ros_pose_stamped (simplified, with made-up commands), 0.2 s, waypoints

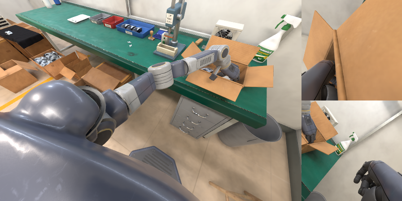R 449 -358 212, 46 -19 -86, 88 22 42, 28, tips 16 17 106, 16 76 108, 6 44 74, -10 40 66, -21 39 59. L 724 -100 29, 46 0 -89, -8 100 -5, 69, tips 14 -5 124, 21 -91 125, 5 -87 126, -12 -83 121, -27 -85 109. Camera 93 36 482, 46 30 -83, 54 -84 0
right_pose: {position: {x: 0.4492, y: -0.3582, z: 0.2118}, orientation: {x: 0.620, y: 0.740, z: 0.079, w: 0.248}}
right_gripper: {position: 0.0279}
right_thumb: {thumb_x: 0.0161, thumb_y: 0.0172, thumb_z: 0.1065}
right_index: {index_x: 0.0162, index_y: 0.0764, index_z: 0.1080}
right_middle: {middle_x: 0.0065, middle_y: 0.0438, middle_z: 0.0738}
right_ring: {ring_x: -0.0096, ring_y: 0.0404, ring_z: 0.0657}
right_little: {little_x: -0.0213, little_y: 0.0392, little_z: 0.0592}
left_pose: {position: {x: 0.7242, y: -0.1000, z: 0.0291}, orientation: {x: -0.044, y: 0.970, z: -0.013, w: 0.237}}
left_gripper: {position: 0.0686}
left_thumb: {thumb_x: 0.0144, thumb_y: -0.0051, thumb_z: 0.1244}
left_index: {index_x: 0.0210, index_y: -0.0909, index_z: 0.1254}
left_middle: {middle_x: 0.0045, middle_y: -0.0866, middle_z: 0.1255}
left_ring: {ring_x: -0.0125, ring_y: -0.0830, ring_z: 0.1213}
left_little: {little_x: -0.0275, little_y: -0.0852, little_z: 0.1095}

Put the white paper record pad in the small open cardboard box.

right_pose: {position: {x: 0.4492, y: -0.3581, z: 0.2117}, orientation: {x: 0.620, y: 0.740, z: 0.079, w: 0.248}}
right_gripper: {position: 0.0278}
right_thumb: {thumb_x: 0.0160, thumb_y: 0.0168, thumb_z: 0.1065}
right_index: {index_x: 0.0162, index_y: 0.0765, index_z: 0.1080}
right_middle: {middle_x: 0.0065, middle_y: 0.0435, middle_z: 0.0735}
right_ring: {ring_x: -0.0096, ring_y: 0.0402, ring_z: 0.0654}
right_little: {little_x: -0.0212, little_y: 0.0393, little_z: 0.0592}
left_pose: {position: {x: 0.7237, y: -0.0997, z: 0.0296}, orientation: {x: -0.044, y: 0.970, z: -0.013, w: 0.237}}
left_gripper: {position: 0.0538}
left_thumb: {thumb_x: 0.0149, thumb_y: -0.0198, thumb_z: 0.1243}
left_index: {index_x: 0.0197, index_y: -0.0797, index_z: 0.1256}
left_middle: {middle_x: 0.0049, middle_y: -0.0827, middle_z: 0.1250}
left_ring: {ring_x: -0.0126, ring_y: -0.0833, ring_z: 0.1213}
